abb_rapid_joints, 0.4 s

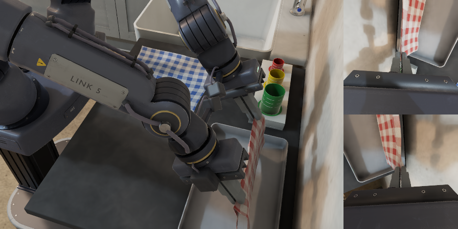R joints 8 34 6 87 -39 27 -71, 644 -274 146, 57 1 -82, 82 0 57, 2. L joints -26 57 12 69 -62 49 -24, 643 -67 146, 57 0 -82, -82 0 -57, 3. Torso joints 515. Base. Camera 630 -592 676, -21 65 -73, 95 31 0
T_ROB_R: MoveAbsJ [8.1,33.6,5.9,86.9,-38.7,27.5,-71.2], vmax, fine, tool0;
T_ROB_R: g_MoveTo 2.4;
T_ROB_L: MoveAbsJ [-26.1,57.1,11.8,68.7,-62.4,49.4,-24.4], vmax, fine, tool0;
T_ROB_L: g_MoveTo 3.0;
Set_torso [514.8];
Set_base [0.0,0.0,0.0];

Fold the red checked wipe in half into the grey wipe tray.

T_ROB_R: MoveAbsJ [7.1,41.0,2.1,83.0,-41.8,18.9,-68.1], vmax, fine, tool0;
T_ROB_R: g_MoveTo 0.0;
T_ROB_L: MoveAbsJ [-25.8,63.4,7.9,64.2,-66.6,43.3,-21.5], vmax, fine, tool0;
T_ROB_L: g_MoveTo 5.7;
Set_base [0.0,-0.1,0.0];
